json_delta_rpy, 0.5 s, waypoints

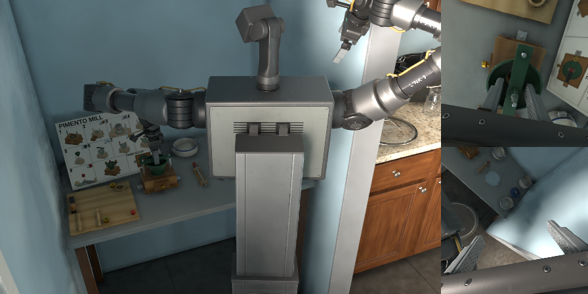R 217 -226 714, 52 20 -83, 85 -22 48, 110. L 423 455 134, 0 0 -100, 92 38 0, 38. Base. Camera -1101 55 1201, 83 6 -55, 6 -100 -3

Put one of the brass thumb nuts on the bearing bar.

{"right": {"position": {"x": -0.1, "y": 0.3, "z": 0.1}}, "left": {"position": {"x": -44.3, "y": 28.6, "z": 81.8}, "rotation": {"roll": 0.0, "pitch": -0.1, "yaw": 0.0}}, "base": {"forward": -0.1, "left": 0.0, "turn_left": 0.0}}
